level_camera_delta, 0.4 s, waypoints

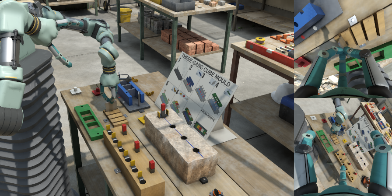R -279 364 1041, 38 58 72, 89 -2 -45, 142, tips 0 -82 147, 71 41 147, -71 41 147. L -171 760 1341, 0 100 -1, 45 0 -89, 0, tips 0 10 145, 5 -4 145, -4 -4 145. Base. Camera 831, 0 49 87, 100 0 0

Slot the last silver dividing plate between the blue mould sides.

R500500500 L519466512499452496542t500470477i465521464m534521463 B500500500
